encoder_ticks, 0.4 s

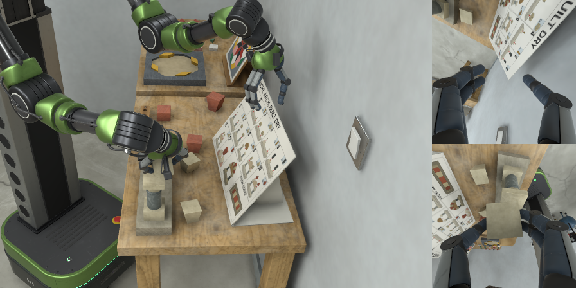R joints 1 32 75 50 -94 146, 618 -100 1004, -34 33 -88, -61 -79 -6, 45, tips 0 -31 145, 12 31 146, -12 31 146. L joints -7 44 79 -29 -93 -110, 764 163 1127, 27 -20 -94, 43 90 -7, 65, tips 0 42 146, 12 -40 147, -12 -40 147. Torso joints 693. Base. Camera 1202 -766 1772, -42 66 -62, 81 58 7
2057,2407,2907,2612,979,3711,45,0,-31,145,12,31,146,-12,31,146,1964,2545,2952,1716,984,793,65,0,42,146,12,-40,147,-12,-40,147,693,0,0,2048

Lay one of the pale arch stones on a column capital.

2093,2355,2909,2629,1027,3821,30,0,-16,141,12,18,143,-12,18,143,1964,2545,2951,1716,985,794,65,0,42,146,12,-41,147,-12,-41,147,693,0,0,2048
